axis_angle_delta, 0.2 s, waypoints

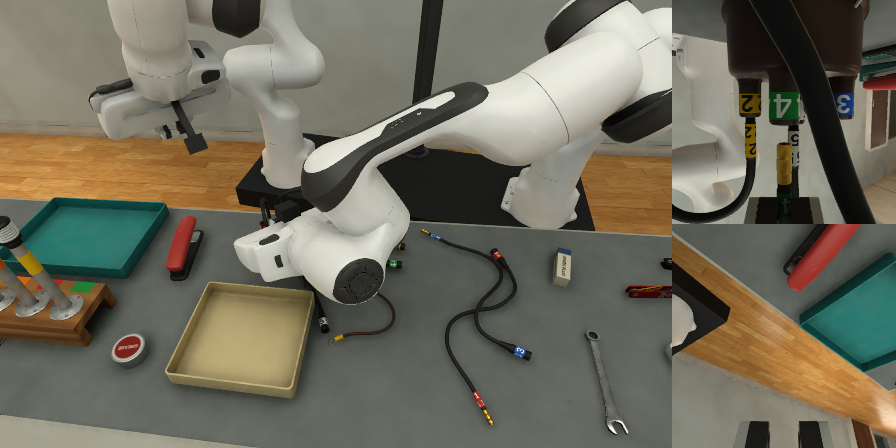R 476 -360 1121, -25 -34 -91, 81 -59 0, 15. L 486 -181 954, -63 -70 -34, 74 -67 0, 6. Camera 972 89 1440, -70 -23 -67, -28 96 -3

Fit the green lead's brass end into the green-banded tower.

right position: 0.0 0.0 -0.1; rotation: -0.34 0.03 -0.94 0.2
left position: 0.0 0.0 -0.8; rotation: 0.19 -0.04 -0.98 0.4; gripper: 0.0
